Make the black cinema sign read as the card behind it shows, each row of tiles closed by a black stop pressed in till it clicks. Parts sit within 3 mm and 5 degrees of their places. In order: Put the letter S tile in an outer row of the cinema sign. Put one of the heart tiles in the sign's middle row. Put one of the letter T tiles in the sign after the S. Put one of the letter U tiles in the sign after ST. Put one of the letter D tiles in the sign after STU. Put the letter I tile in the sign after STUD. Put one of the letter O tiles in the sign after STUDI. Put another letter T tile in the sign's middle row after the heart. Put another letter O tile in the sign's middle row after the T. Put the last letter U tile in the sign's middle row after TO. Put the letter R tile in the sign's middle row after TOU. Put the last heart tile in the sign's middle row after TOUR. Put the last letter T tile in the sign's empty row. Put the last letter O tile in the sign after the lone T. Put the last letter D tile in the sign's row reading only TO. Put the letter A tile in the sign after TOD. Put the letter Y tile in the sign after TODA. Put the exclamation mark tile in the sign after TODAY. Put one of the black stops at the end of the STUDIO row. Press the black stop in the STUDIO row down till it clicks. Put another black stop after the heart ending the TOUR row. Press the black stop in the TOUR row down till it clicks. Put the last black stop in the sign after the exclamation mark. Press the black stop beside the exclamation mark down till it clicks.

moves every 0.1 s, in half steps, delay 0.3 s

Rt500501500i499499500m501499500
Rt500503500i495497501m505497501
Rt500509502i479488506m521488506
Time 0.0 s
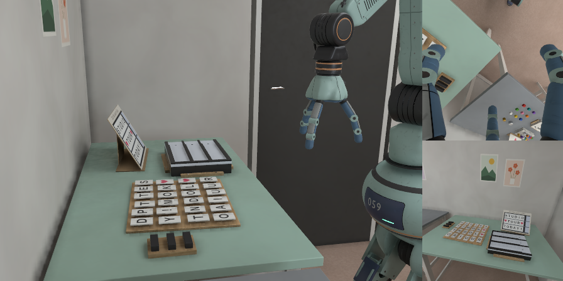C515 R568564494500600500539500408142t500418647i571541647m429541647e633459535

Rt500510502i479488505m521488505
Rt500510502i479488504m521488504
Rt500509501i479488501m521488501
Rt500508500i479488499m521488499
Rt500508500i479488498m521488498
Rt500509499i482490496m518490496
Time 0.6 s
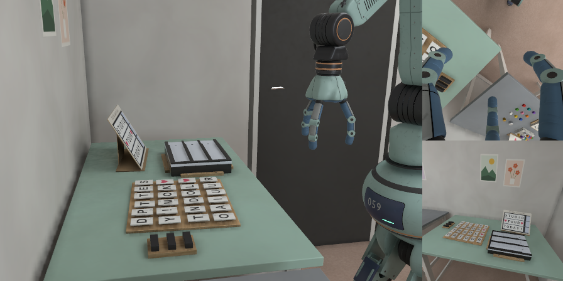C515 R568564494500600500539500408102t500431649i547527652m453527652e633459535

Rt500512498i486492495m514492495
Rt500511498
hold
hold
hold
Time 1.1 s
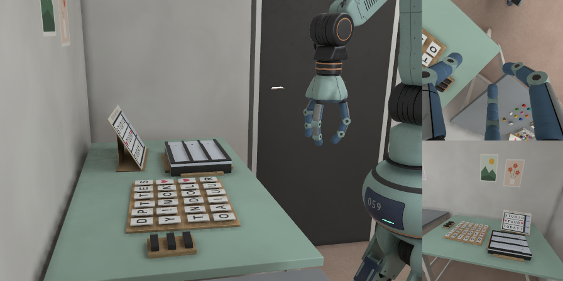C515 R568564494500600500539500408053t500444648i520512649m480512649e633459535

B500499500
B502496499
B504492497
B505489496
B507485495
B509481494
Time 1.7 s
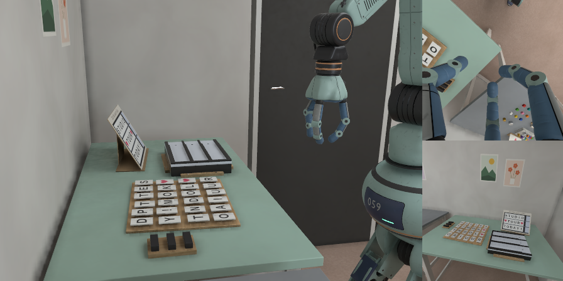C515 R568564494500600500539500408042t500451647i517510647m483510647e633459535

B510477493
B511475492
B513472491
B514469490
B515467489
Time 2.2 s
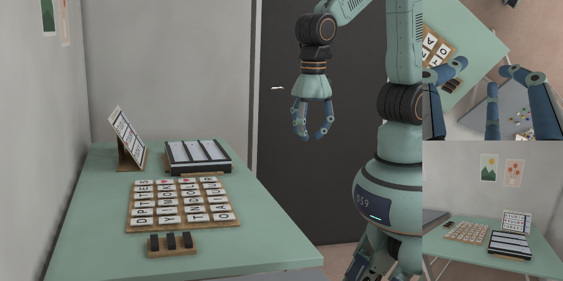C515 R559564503500600500537500407042t500451647i517510647m483510647e623459544

B515465488
B516464488
B517462488
B517461487
B518460487
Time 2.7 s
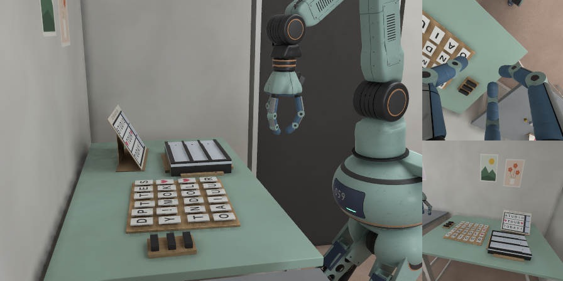C515 R545564518500600500534500406042t500451647i517510647m483510647e612459555

B518461487
B517462487
B517462488
B516463488
B516465488
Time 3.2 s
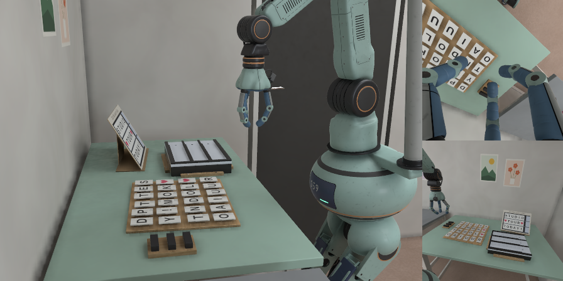C515 R527564539500600500529500404042t500451647i517510647m483510647e596459572

B515467489
B514469490
B513471491
B512474492
B510477492
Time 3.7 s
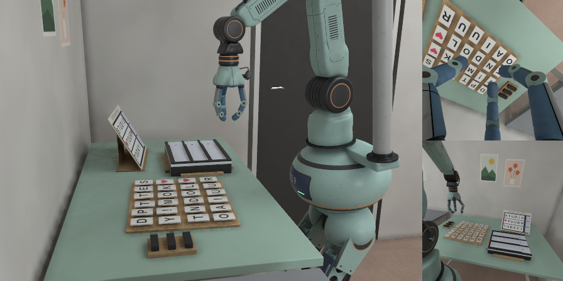C515 R512564558500600500525500403042t500451647i517510647m483510647e582459589

B509480493
B508483494
B506487496
B504491497
B502495499
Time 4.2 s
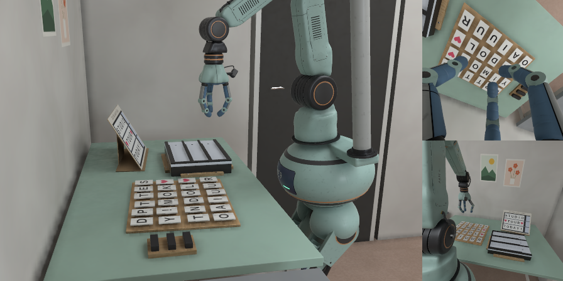C515 R501564572500600500522500402042t500451647i517510647m483510647e573459601

hold
hold
hold
hold
hold
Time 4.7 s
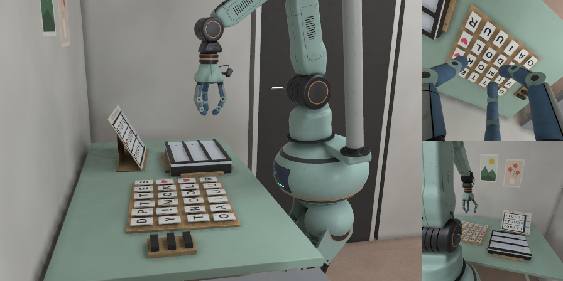C515 R498564577500600500521500402042t500451647i517510647m483510647e570459605

R492506503500512500500
R484512505500526500500
R472520508500542500500
R463526512500554500500
R459530514500562500500
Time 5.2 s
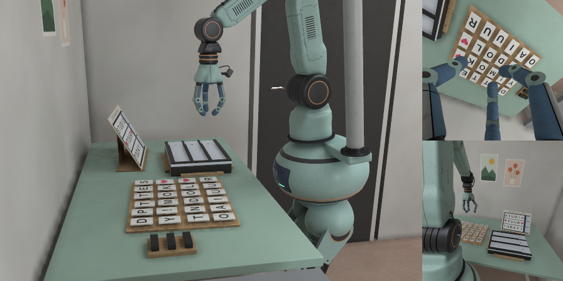C515 R497565577500600500515500401042t500451647i517510647m483510647e569459604

R458532516500566500500
R457532514500568500500
R455532515500568500500
R456532517501568502500
R458532516501566502500
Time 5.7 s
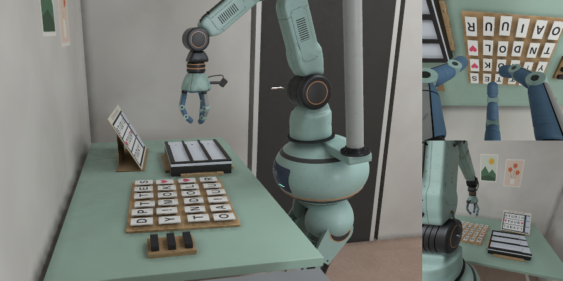C515 R486573581501600500456501410042t500451647i517510647m483510647e556462601

R457532514501566502500
R457532514500568500500
R458532516498568501500
R456532517499568503500
R458532516501566502500
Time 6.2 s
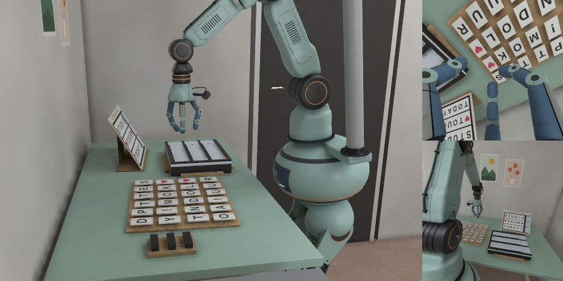C515 R475581585501600500414501448042t500451647i517510647m483510647e546467600

R457532514500566500500
R455532515500568500500
R456532517501568502500
R458532516501568502500
R458532516501566502500
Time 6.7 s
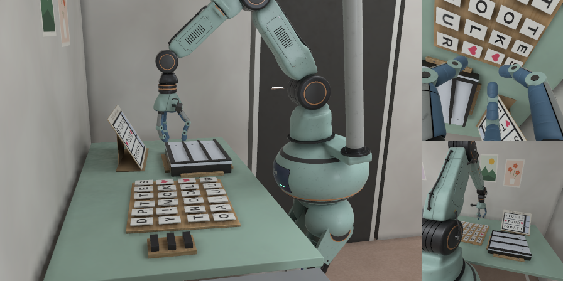C515 R462591589501600500401501516042t500451647i517510647m483510647e531475600

R458532516501568502500
R459530514498568501500
R464526511498568501500
R470524510501568502500
R475522509501566502500
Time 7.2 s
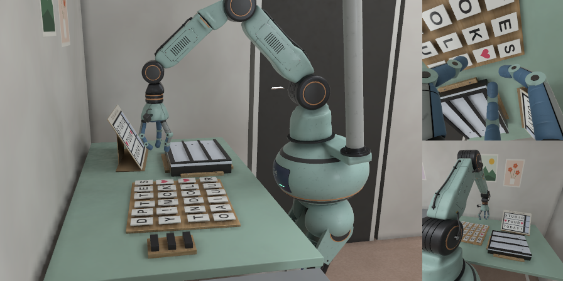C515 R452599593501600500426501567042t500451647i517510647m483510647e522482600

R475524509501564502500
R467538512500548500500
R461554513500528500500
R470554510
R488542503499504503500
